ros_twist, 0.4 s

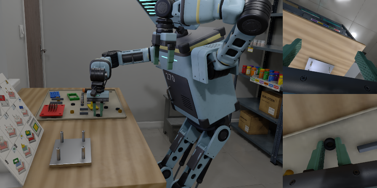R 503 -90 18, 0 0 -100, 97 -26 0, 23. L 331 277 338, 0 0 -100, 0 100 0, 110. Base. Camera 801 1198 491, -37 -89 -26, -93 37 5

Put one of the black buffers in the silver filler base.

right_twist: {linear: {x: 0.002, y: -0.002, z: 0.037}, angular: {x: 0.00, y: 0.00, z: 0.00}}
right_gripper: {position: 0.017}
left_twist: {linear: {x: 0.000, y: 0.000, z: 0.000}, angular: {x: 0.00, y: 0.00, z: 0.00}}
left_gripper: {position: 0.110}
cmd_vel: {linear: {x: 0.000, y: 0.000}, angular: {z: 0.000}}
